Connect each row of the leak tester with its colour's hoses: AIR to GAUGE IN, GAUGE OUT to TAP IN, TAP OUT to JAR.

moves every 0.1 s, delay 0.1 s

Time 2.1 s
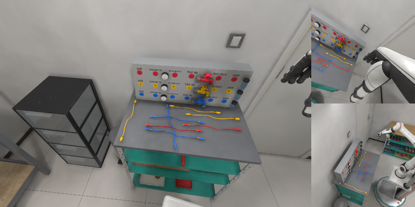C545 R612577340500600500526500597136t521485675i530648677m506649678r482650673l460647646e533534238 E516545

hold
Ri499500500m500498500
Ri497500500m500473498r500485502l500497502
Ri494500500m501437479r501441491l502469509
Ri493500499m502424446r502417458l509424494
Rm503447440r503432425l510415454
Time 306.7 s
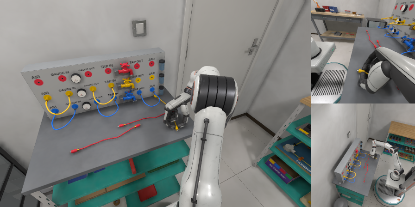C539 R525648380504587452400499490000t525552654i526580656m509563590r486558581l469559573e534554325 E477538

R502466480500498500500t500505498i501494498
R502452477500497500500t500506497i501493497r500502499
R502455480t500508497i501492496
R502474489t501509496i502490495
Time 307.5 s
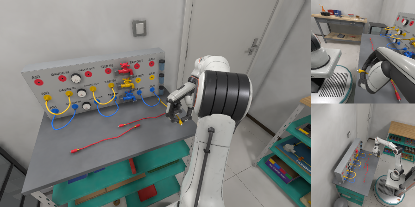C539 R526627371505588452401499487000t524552654i526580657m509564589r486561579l469559572e532546313 E477538

hold
hold
hold
R500487499499504499500
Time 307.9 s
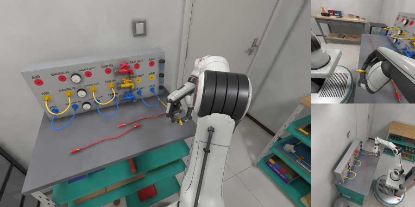C539 R526627371505588452401499487000t525552654i527579657m509564589r486561579l469559572e532546313 E477538

R500474499499510499500
R500468499500517499500
R499469499499522499500t502511494i501489494
R499470500499525499500t502513494
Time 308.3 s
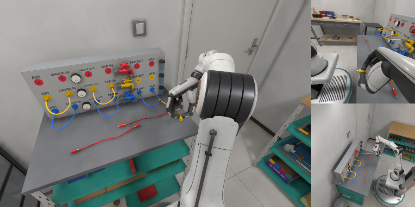C539 R526617371498587450400500505000t525552654i527579657m509564589r486561579l469559572e533543307 E477538

R499470501499526499500i501488493
R498470501500525498500
R497469501501526498500
R496468502501526497500
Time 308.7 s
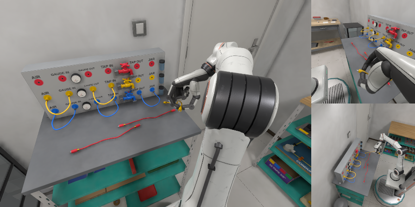C539 R524604372481586453410503543000t525552654i526579657m509564589r486561579l469559572e531538294 E477538

R496469502502526497500
R495469503503526496500
R494469502502526495500
R493470503502526495500
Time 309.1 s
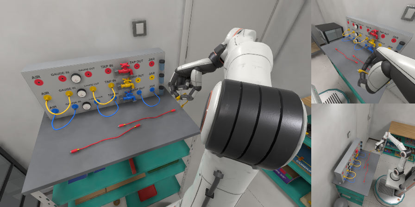C539 R522591375469588464433506574000t525552654i526579657m509564589r486561579l469559572e526535279 E477538

R492472503502525495500
R491475503501525495500
R491479503500526495500
R492484504499526494500
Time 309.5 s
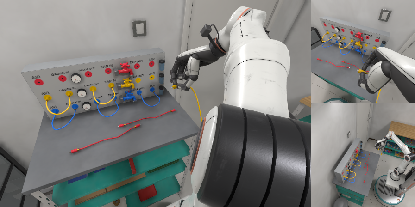C539 R518579377464590477466510594000t525552654i526579657m509564589r486561579l469559572e520535265 E477538

R492488506498525494500
R492492508497526494500
R492495508497525494500
R491496508498525494500
